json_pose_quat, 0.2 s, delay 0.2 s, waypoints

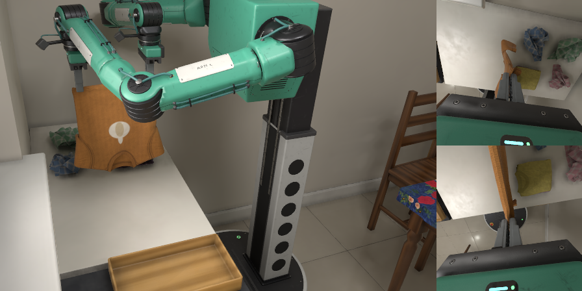R 362 -115 1139, 1 0 -100, 1 -100 0, 3. L 581 -116 1135, -1 0 -100, 0 -100 0, 3. Base. Camera 681 1152 1633, -36 -79 -49, -92 38 7
{"right": {"position": [0.362, -0.115, 1.139], "rotation": [0.001, -1.000, -0.003, -0.003], "gripper": 0.003}, "left": {"position": [0.581, -0.116, 1.135], "rotation": [0.001, -1.000, 0.002, 0.003], "gripper": 0.003}, "base": [0.000, 0.000, 0.000]}

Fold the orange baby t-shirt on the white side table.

{"right": {"rotation": [0.001, -1.000, 0.001, 0.000], "gripper": 0.000}, "left": {"rotation": [-0.003, -1.000, 0.001, 0.001], "gripper": 0.000}}
